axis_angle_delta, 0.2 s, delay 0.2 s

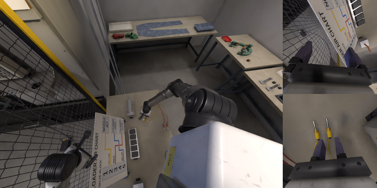R 265 -334 55, 0 30 -96, 100 -1 -1, 29. L 434 68 466, 11 -15 -98, -98 14 -13, 94. Base. Camera 186 -61 1024, 19 -46 -87, -92 -39 0

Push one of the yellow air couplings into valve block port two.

right position: 0.0 1.2 -2.1; rotation: -0.65 -0.31 -0.70 0.7
left position: 0.0 0.0 0.0
base: 0.0 0.0 0.0
